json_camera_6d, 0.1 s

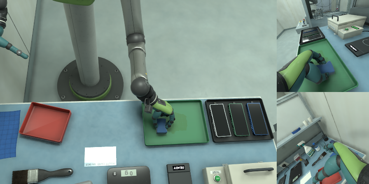R -415 -82 786, 61 77 20, -70 64 -31, 96, tips 15 -12 123, 21 106 124, 4 106 125, -13 107 122, -28 104 102. L 102 142 1057, -5 80 60, -99 3 -13, 29, tips 15 -23 124, 24 -67 125, 7 -68 126, -10 -41 65, -22 -39 58. Camera 1878, 10 -43 -90
{"right": {"position": [-0.415, -0.082, 0.786], "rotation": [0.369, -0.045, -0.928, -0.704, 0.638, -0.311], "gripper": 0.096, "thumb": [0.015, -0.012, 0.123], "index": [0.021, 0.106, 0.124], "middle": [0.004, 0.106, 0.125], "ring": [-0.013, 0.107, 0.122], "little": [-0.028, 0.104, 0.102]}, "left": {"position": [0.102, 0.142, 1.057], "rotation": [0.122, 0.602, -0.789, -0.991, 0.034, -0.127], "gripper": 0.029, "thumb": [0.015, -0.023, 0.124], "index": [0.024, -0.067, 0.125], "middle": [0.007, -0.068, 0.126], "ring": [-0.010, -0.041, 0.065], "little": [-0.022, -0.039, 0.058]}}

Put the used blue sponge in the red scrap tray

{"right": {"position": [-0.415, -0.081, 0.786], "rotation": [0.369, -0.045, -0.928, -0.704, 0.638, -0.311], "gripper": 0.096, "thumb": [0.015, -0.012, 0.123], "index": [0.021, 0.106, 0.124], "middle": [0.004, 0.106, 0.125], "ring": [-0.013, 0.107, 0.122], "little": [-0.028, 0.104, 0.102]}, "left": {"position": [0.094, 0.143, 1.057], "rotation": [0.122, 0.603, -0.789, -0.991, 0.033, -0.129], "gripper": 0.014, "thumb": [0.015, -0.028, 0.124], "index": [0.024, -0.065, 0.125], "middle": [0.007, -0.065, 0.125], "ring": [-0.010, -0.041, 0.065], "little": [-0.021, -0.039, 0.058]}}
